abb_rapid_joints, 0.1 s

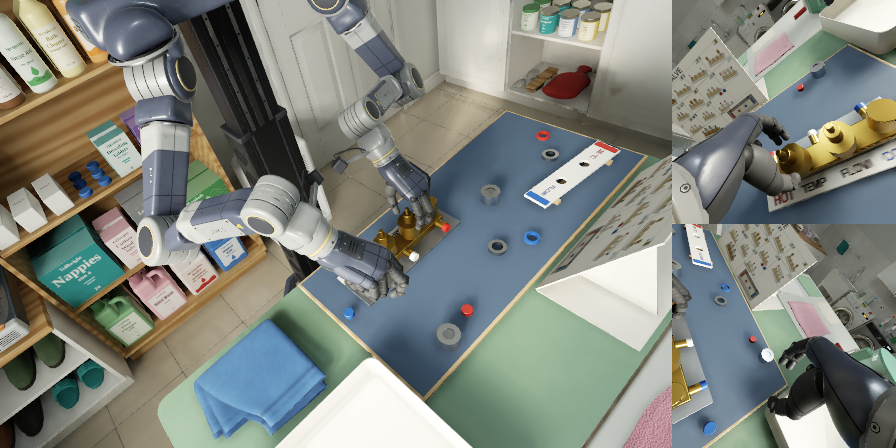R joints 46 48 -62 93 51 -76 -9, 542 -170 189, 0 0 -100, 82 57 0, 52, tips 15 13 124, 24 80 125, 6 80 126, -10 40 66, -21 39 60. L joints 38 25 -91 108 -7 -88 61, 415 41 97, 0 -2 -100, -100 -8 0, 53, tips 15 -13 124, 24 -81 126, 6 -81 126, -10 -41 66, -22 -40 59. Torso joints 706. Base. Camera 894 -388 780, -62 33 -71, 64 74 -22
T_ROB_R: MoveAbsJ [46.2,48.0,-61.6,92.6,50.8,-76.0,-8.5], vmax, fine, tool0;
T_ROB_R: g_MoveTo 51.9;
T_ROB_R: Set_thumb [15.3,13.4,124.2];
T_ROB_R: Set_index [23.7,80.2,125.4];
T_ROB_R: Set_middle [6.4,80.4,125.7];
T_ROB_R: Set_ring [-9.7,40.4,66.3];
T_ROB_R: Set_little [-21.4,38.7,59.6];
T_ROB_L: MoveAbsJ [37.7,24.8,-90.7,108.0,-6.7,-87.9,61.3], vmax, fine, tool0;
T_ROB_L: g_MoveTo 52.8;
T_ROB_L: Set_thumb [15.0,-12.8,124.3];
T_ROB_L: Set_index [24.0,-80.6,125.5];
T_ROB_L: Set_middle [6.4,-80.5,125.8];
T_ROB_L: Set_ring [-10.1,-40.6,66.4];
T_ROB_L: Set_little [-21.6,-39.5,59.4];
Set_torso [706.1];
Set_base [0.0,0.0,0.0];

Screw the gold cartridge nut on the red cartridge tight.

T_ROB_R: MoveAbsJ [46.2,48.0,-61.6,92.6,50.7,-75.9,-8.5], vmax, fine, tool0;
T_ROB_R: g_MoveTo 52.1;
T_ROB_R: Set_thumb [15.5,12.9,124.6];
T_ROB_R: Set_index [23.7,80.0,125.4];
T_ROB_R: Set_middle [6.3,80.2,125.6];
T_ROB_R: Set_ring [-9.7,40.5,65.9];
T_ROB_R: Set_little [-21.2,38.7,59.6];
T_ROB_L: MoveAbsJ [28.1,23.2,-84.4,103.8,-12.2,-95.0,71.9], vmax, fine, tool0;
T_ROB_L: g_MoveTo 52.4;
T_ROB_L: Set_thumb [15.0,-12.1,124.3];
T_ROB_L: Set_index [23.9,-80.7,125.5];
T_ROB_L: Set_middle [6.4,-81.0,125.8];
T_ROB_L: Set_ring [-10.1,-40.7,65.9];
T_ROB_L: Set_little [-21.4,-39.5,59.4];
